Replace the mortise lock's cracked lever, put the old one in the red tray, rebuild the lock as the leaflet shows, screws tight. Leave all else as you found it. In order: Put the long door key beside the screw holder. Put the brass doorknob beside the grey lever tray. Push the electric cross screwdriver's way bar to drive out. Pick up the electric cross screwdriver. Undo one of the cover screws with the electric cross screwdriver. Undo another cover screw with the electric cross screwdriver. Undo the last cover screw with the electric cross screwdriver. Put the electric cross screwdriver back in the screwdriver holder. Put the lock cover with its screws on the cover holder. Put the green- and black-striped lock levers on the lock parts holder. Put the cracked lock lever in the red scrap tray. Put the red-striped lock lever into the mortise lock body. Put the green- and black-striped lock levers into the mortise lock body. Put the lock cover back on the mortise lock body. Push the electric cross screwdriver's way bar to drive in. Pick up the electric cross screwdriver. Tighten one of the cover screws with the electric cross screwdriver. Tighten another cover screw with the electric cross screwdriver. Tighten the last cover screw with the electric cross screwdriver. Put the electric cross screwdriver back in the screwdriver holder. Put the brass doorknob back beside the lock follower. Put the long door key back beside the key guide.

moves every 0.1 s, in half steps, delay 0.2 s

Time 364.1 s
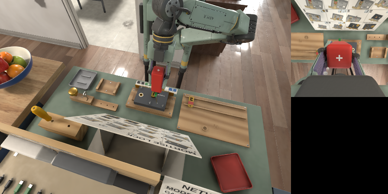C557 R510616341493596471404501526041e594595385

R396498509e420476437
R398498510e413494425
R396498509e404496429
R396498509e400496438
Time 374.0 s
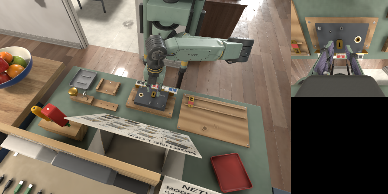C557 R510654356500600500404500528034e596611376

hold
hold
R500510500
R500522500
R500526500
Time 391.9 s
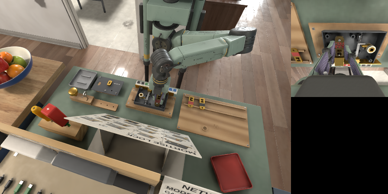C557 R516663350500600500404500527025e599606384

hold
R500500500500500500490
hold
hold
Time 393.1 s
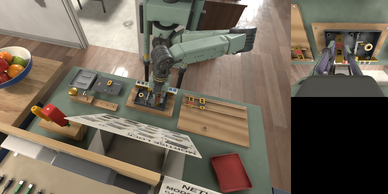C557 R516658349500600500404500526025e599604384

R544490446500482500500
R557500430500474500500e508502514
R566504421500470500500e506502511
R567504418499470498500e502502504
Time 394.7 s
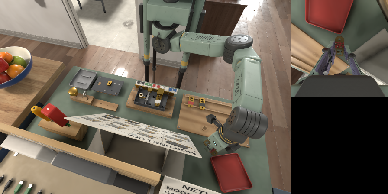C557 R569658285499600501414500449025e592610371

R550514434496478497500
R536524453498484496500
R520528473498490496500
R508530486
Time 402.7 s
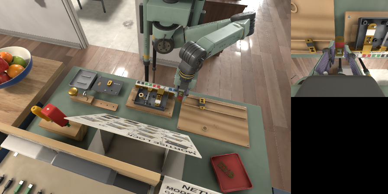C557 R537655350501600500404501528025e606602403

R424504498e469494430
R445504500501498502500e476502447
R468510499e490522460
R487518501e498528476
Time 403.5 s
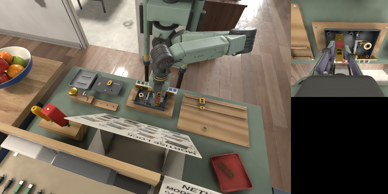C557 R516658350500600500404500527025e599606383

R500500500
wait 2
R500506500
R500514500
R499518498
R499518498
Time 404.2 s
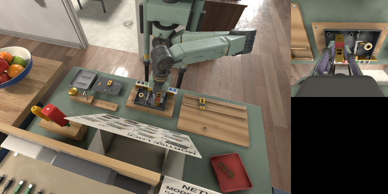C557 R516659350500600500404500527025e599606383

R500512500
R500506500
R500504500
hold
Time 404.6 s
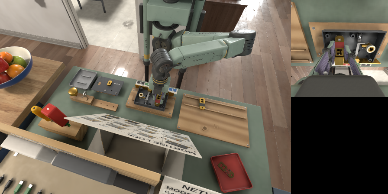C557 R516663350500600500404500527025e599608382

hold
R500500500500500500510
hold
hold
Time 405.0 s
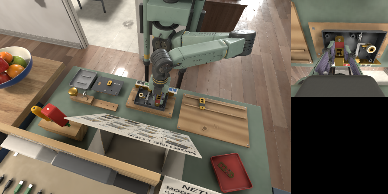C557 R516663350500600500404500527025e599608383

hold
hold
hold
R500492500
R500476500
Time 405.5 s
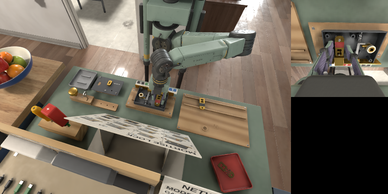C557 R516663350500600500404500527035e599608383

R507464501500500500505
R518462499
R539472497500498500500
R566490496500496500500
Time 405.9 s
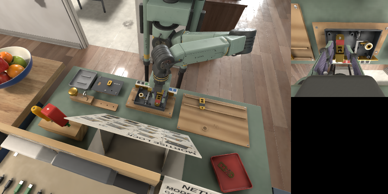C557 R517658350500600500404500527036e599607383

R588504495500496500500e543530570
R602508494500496500500e545536582
R605508495500494500500e534516591
R606508494501494497500e523496592
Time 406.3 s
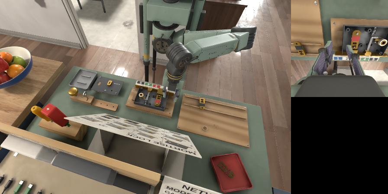C557 R532656349499600500403500524040e606610394

R609508495501494497500e518506583
R606508494e517524568
R597508495500496500500e512526555
R581508494499494498500
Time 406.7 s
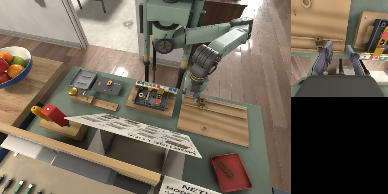C557 R555658348499600500402499520040e612613413

R558512498
R531520499
R512520498
R502512499
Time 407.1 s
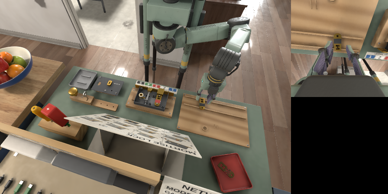C557 R571660347499600500402500518040e614619423

R500506500
hold
hold
hold
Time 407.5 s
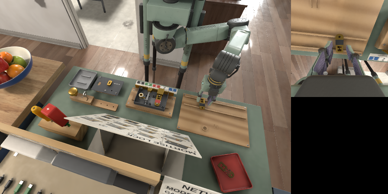C557 R572662347500600500402500518040e615621424

R500512500500500500493
R500524500
R500526500
R499522498500498500500
R499514498
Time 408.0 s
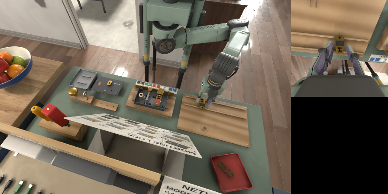C557 R572665347500600500402500518040e615622424

R500508500
hold
hold
hold
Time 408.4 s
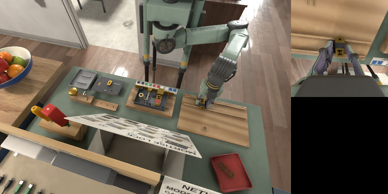C557 R572668347501600500401501517036e615623424

R498504501501500502485
hold
hold
hold
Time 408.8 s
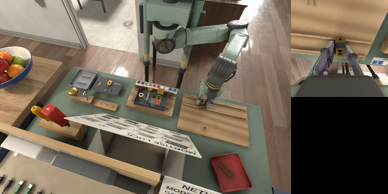C557 R572668347501600500401501517030e615623424

hold
hold
R497504499498500501490
hold
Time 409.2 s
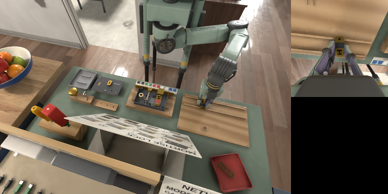C557 R572668347501600500401500517025e615623424

hold
hold
hold
hold
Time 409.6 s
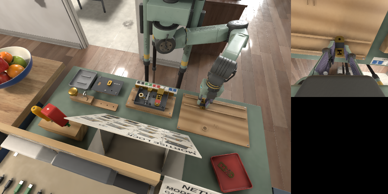C557 R572668347501600500401501517025e615623424

R497490499
R497476499
R498456501
R494444501
R476448502502502499500
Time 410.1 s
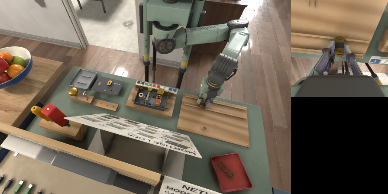C557 R572665347500600499401500517025e615622424

R454466503
R428484503501504502500e491474464
R412496505501506502500e489474456
R401500506500506500500e485472444
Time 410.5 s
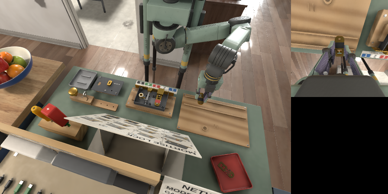C557 R562655347500600500402500518025e613615419

R398500506500506500500e482472437
R400498505499504503500e475470434
R400500505499504503500e471470431
R400500505499506503500e464470426
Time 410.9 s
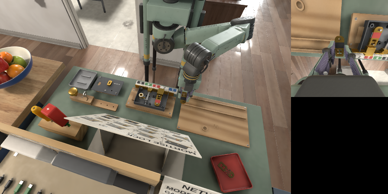C557 R543655349501600500403501522025e610610409

R403500505501506502500e460470426
R422500504501504502500e465478440
R442504502e473500446
R464512501498502501500e489522458
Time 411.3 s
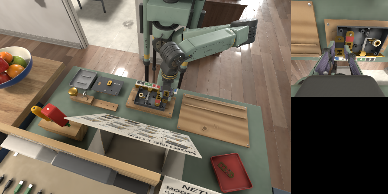C557 R522655350501600500403501526025e603602393

R482518501e498530471
R496514500
R500508500
hold
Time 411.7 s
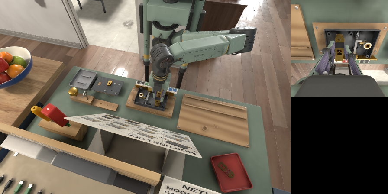C557 R515658350500600500404500527025e599605384

hold
hold
R500506500
R500512500
R500514500
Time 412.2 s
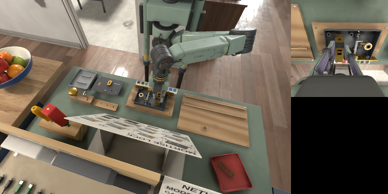C557 R516659350500600500404500527025e599606383

R500514500
R500510500
R500506500
hold
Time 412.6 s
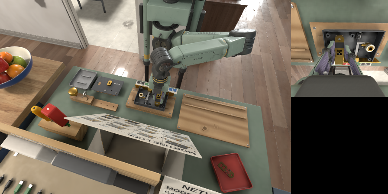C557 R516662350500600500404500527025e599607383

hold
R500500500500500500510
hold
hold
hold
